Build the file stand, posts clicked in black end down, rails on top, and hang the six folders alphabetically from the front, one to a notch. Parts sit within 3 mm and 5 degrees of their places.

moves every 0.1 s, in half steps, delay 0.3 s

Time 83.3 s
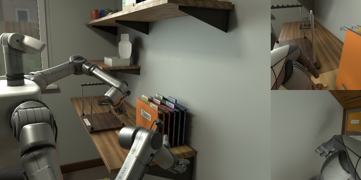C512 R539599447546518587555571457104t509490633i525612635m507613635r489613631e464619354 L490617585547586520539500408006t516465634i517434635m507453580r489457571e417539594

L565536417498502501500
L566536419498502501500
L562534424498500501500
L555530431498500501500
L540522449498502501500
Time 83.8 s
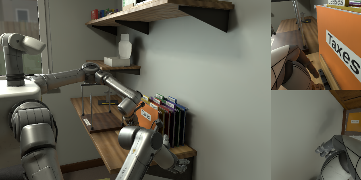C512 R539599447546518587555571457104t509490633i525612635m507613635r489613631e464619354 L508628562545587519539500408006t516465634i517434635m507453580r489457571e438550574

L527512465
L511504485
hold
hold
hold
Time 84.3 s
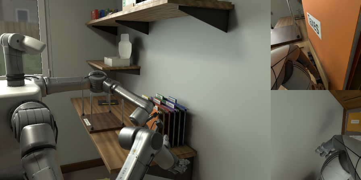C512 R539599447545517587555572457104t509490633i525612635m507613635r489613631e464619354 L520635548543588518538500408006t516465634i517434635m507453580r489457571e446556560

hold
L497498499
hold
L497498502
hold
hold
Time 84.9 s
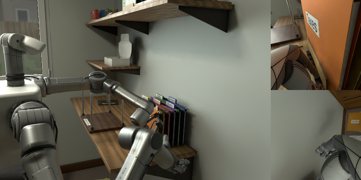C512 R539599447545517587555572457104t509490633i525612635m507613635r489613631e464619354 L520635548543588518538500408006t516465634i517434635m507453580r489457571e446556561

hold
Le501516502
Le495538513
Le491556518
Le492562513
Le489560512
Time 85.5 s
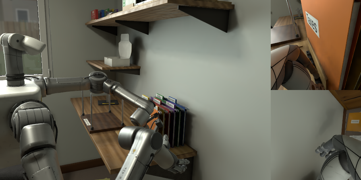C512 R539599447545517587555572457104t509490633i525612635m507613635r489613631e464619354 L520634548543588518538500408006t516465634i517434635m507453580r489457571e445560562

L496506501e492550506
L497524502e499528496
L499534503e507506486
L498536501e507504486
L499528496e508510483
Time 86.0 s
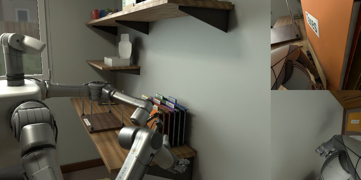C512 R539599447545517587555572457104t509490633i525612635m507613635r489613631e464619354 L520636548543588518538500408006t516465634i517434635m507453580r489457571e443572565

L503514486
L508502473
L514498457
L521498445
L524498435t500501501
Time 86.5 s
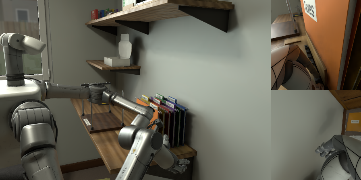C512 R539599447545517587555571457104t509490633i525612635m507613635r489613631e464619354 L521643546543588518538500408005t516465634i517434635m507453580r489457571e445573561

L526498432
L526498429t500502501
L526498429
L525498430t500503500
L524498435
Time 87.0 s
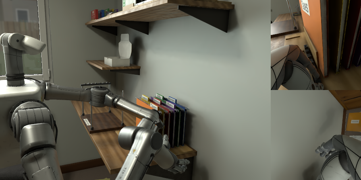C512 R539599447545517587555572457104t509490633i525612635m507613635r489613631e464619354 L528643530543588518538500408004t516464634i517434635m507453580r489457571e451574543

L521498445e503516423
L511494463e502514446
L501484487
L497472502t500500501
L496470505t500499500e504480499
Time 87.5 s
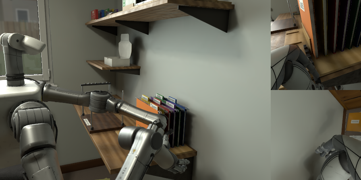C512 R539599447545517587555572457104t509490633i525612635m507613635r489613631e464619354 L535643513543589518538500408006t516466634i517434635m507453580r489457571e453576523

L495474503500502500500t500502500i500496500e501478504
L497484502500510500500t500504499i500495500
L497494502501520497500
L496498505501528497500
L495496506501534497500
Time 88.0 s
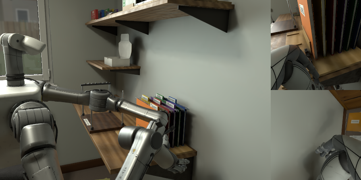C512 R539599447545517587555571457104t509490633i525612635m507613635r489613631e464619354 L535638513544588518538500407007t516466635i517433635m507453580r489457571e454572525

L495496506501536497500
L496496505501536497500
L496496505501536497500
L496498505501536497500
L496498505501536497500
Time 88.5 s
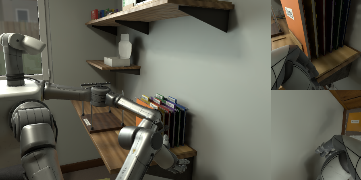C512 R539599447545517587555571457104t509490633i525612635m507613635r489613631e464619354 L535637514549587505509500400013t515470634i517429635m507453580r489457571e452569542

L496496505501536497500
L496496505499536498500
L498496504499536498500
L499496506501536497500
L497496507499536496500
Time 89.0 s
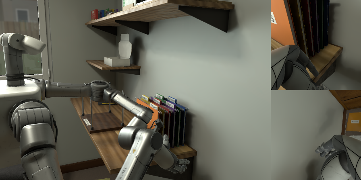C512 R539599447545517587555572457104t509490633i525612635m507613635r489613631e464619354 L535637514550586489476502403013t515470634i517429635m507453580r489457571e448566556

L496496505499536496500e477500547
L496496505501538497500
L499496506501538497500
L499496506501536497500
L499498506499536496500
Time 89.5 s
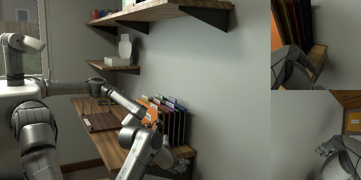C512 R539599447545517587555572457104t509490633i525612635m507613635r489613631e464619354 L535636514546585473445503416013t515470634i517429635m507453580r489457571e442564567

L499498506499536496500
L499496506501536497500
L501496504499534498500
L499496503499530498500
L498496504499524498500
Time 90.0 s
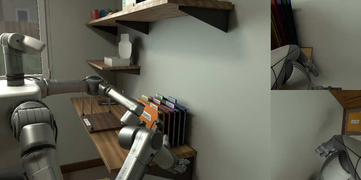C512 R539599447545517587555572457104t509490633i525612635m507613635r489613631e464619354 L535636515537584460421506439013t515470634i517429635m507453580r489457571e437563576

L498496504501520497500
L498498501501514497500
L497498499
hold
hold
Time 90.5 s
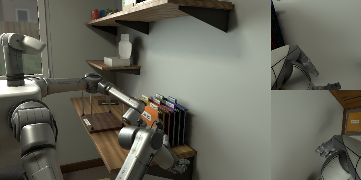C512 R539599447545517587555571457104t509490633i525612635m507613635r489613631e464619354 L536636515528584453409507460013t515470634i517429635m507453580r489457571e436560578

L496516501
L494536499
L494542499500498500500
L497534499t500499500i499502500
L497528499t501496501i500505500
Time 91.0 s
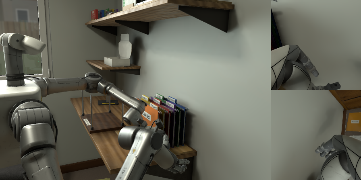C512 R539599447545517587555571457104t509490633i525612635m507613635r489613631e464619354 L535638515527584452408507461013t515470634i517429635m507453580r489457571e436563578

L496522501i500505500
L496512501t501496500i501506500
Lt501495500i501505500
L497498499t501495500i501505500
Lt501496500i501506500
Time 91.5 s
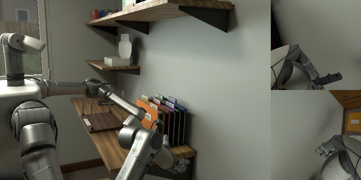C512 R539599447545517587555572457104t509490633i525612635m507613635r489613631e464619354 L535647515527584453409507460007t516467635i517433636m507453580r489457571e436569577

Lt501492497i501509497
Lt502476490i504524489m500500497r500500497
Lt505462481i507536479
Lt505459479i508538477m500500496r500500497
Lt505459479i508539477m500500497r500500497
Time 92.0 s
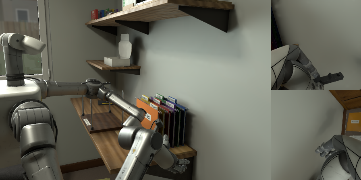C512 R539599447545517587555571457104t509490633i525612635m507613635r489613631e464619354 L535647515527584453409507460002t516464634i517438636m507453580r489457571e436569577

Lt505460479m500500497r500500497
L496494501t505460479i508539476m500500497r500500497
L492474498t505460479m500500497r500499497
L482456498500498500500t505460479m500500497r500499497
L447464497497492499500t505460479m500500497r500499497
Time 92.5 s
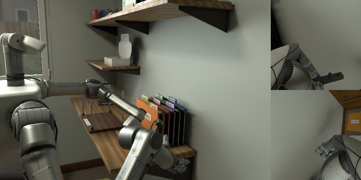C512 R539599447545517587555572457104t509490633i525612635m507613635r489613631e464619354 L535647515527584453409507460000t517462634i518439635m507453575r489456566e436569577

L415476503497486499500t505460479m500500497
L405466521493476500500t504466482i509544474m500500497r500499498
L424440549488468501500t504466482m500499498
L438432562485464503500t504465482m500499498r500498499
L447430565485464503500t504465482
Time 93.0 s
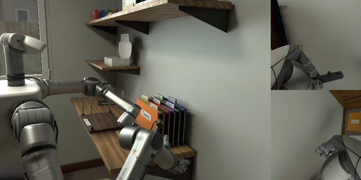C512 R539599447545517587555572457104t509490633i525612635m507613635r489613631e464619354 L524639515531583454412507453000t517459633i517436636m507452570r489455562e427567587

L451428567485464503500t504465482e452460543
L452426569485464503500t504465482
L452424569486464505500t504465482
L455424569486464505500t503465482
L455424572485464503500t503465482
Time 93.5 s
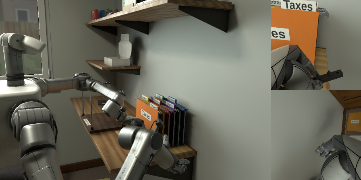C512 R539599447545517587555572457104t509490633i525612635m507613635r489613631e464619354 L509621532546577456432498427000t517459633i517436636m507451568r489453560e413559600

L454426575486464505500t503465482
L454428578489464505500t503465481i509544473
L455430579492464506500t503465482
L454434582493464505500t503465482
L454438585496464505500t503465482
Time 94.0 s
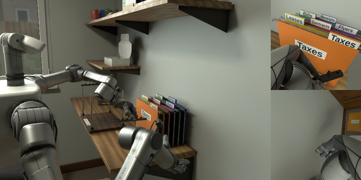C512 R539599447545517587555572457104t509490633i525612635m507613635r489613631e464619354 L498601551557573463460486410000t517459633i517436636m507451568r489453560e398548608

L452444589500464507500t503465482i509544473e451458507
L453448590502466511500t503465482e456458503
L454454592505466511500t503465482
L456458595508466512500t503465482
L455464598511468512500t502465482
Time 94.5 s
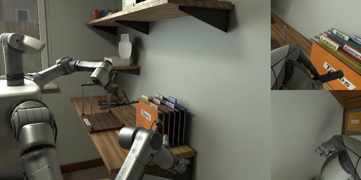C512 R539599447545517587555571457104t509490633i525612635m507613635r489613631e464619354 L487586574563575480491482402000t517459633i517436636m507451567r489453560e383537610

L457470600515470514500t502465482
L457472600515470514500t502465482
L458470599515470514500t502466482
L459474593515472514500t502466482
L464480585513474513500t502466482
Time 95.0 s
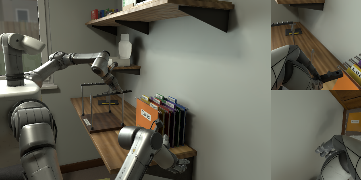C512 R539599447545517587555571457104t509490633i525612635m507613635r489613631e464619354 L476576600557582505521491403000t517459633i517436636m507451567r489453560e375531611

L474496561510480508500t502465482
L483512536506488505500t502465482
L491512516t502465482
Lt502465482
Lt502465482
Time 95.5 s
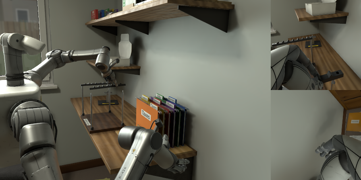C512 R539599447545517587555571457104t509490633i525612635m507613635r489613631e464619354 L467573622545586524541504409000t517459633i517436636m507451567r489453560e372530611

Lt502465482
Lt502465482
L497502499502498503500t502465482
L499506498503498505500t502465482
L499508496506500505500t502465482
L499508496507500507500t501466482
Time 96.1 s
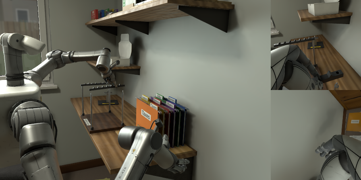C512 R539599447545517587555571457104t509490633i525612635m507613635r489613631e464619354 L466574623544586525542505409000t517459633i517436636m507451567r489453560e373530611

L499508496506500508500t501466482
L499508496505498507500t501466482
L498508497506498505500t501465482
L499506498506500505500t501465482
L497502499502500503500t501465482
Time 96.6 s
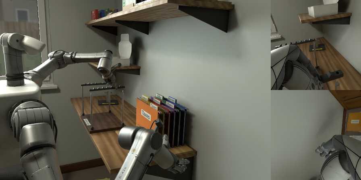C512 R539599447545517587555571457104t509490633i525612635m507613635r489613631e464619354 L467577622539587530542512410000t517460633i517437636m507451567r489453560e377531610

Lt501465482i509544473
Lt501465482
Lt501465482
L497500499t501465482
L499504498t501465482
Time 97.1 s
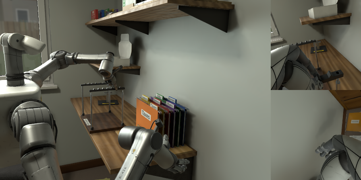C512 R539599447545517587555571457104t509490633i525612635m507613635r489613631e464619354 L467578622536587533542516411000t517460633i517437636m507451567r489453560e378531610

L499508498t501465482
L497512499t501465482
L497518499t501465482
L497520499t501466482
L497520499t501466482i509544472
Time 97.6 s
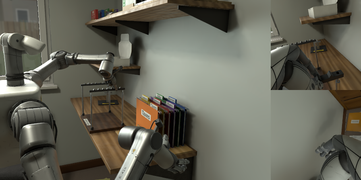C512 R539599447545517587555571457104t509490633i525612635m507613635r489613631e464619354 L467579622536587533542516411000t517460633i517437636m507451567r489453560e379532610

Lt501466482
Lt501466483
L497500499t501465483
Lt501465483
Lt501469485i507538478
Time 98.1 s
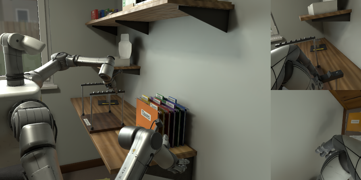C512 R539599447545517587555571457104t509490633i525612635m507613635r489613631e464619354 L467584622536587533542516411000t517460633i517437635m507451567r489453560e379533611

Lt499476491i505528488m499501504
Lt495495499i502506499m499502525r500501501
Lt493527504i503474504m498478556r500502505
Lt493540502i506458501m498451561r500503508
Lt493543499i505458498m499435540r500500507
Lt496528495i505476496m501446518r500501506
Li503489497m502460505
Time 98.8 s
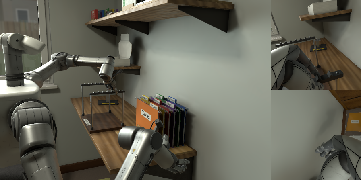C512 R539599447545517587555571457104t509490633i525612635m507613635r489613631e464619354 L467583622536587533542516411038t513482638i520414640m505441617r489455565e379533610

Lm502490499
L494492499m501499500
L490474492
L489458491499500498500
L500444478497502495500
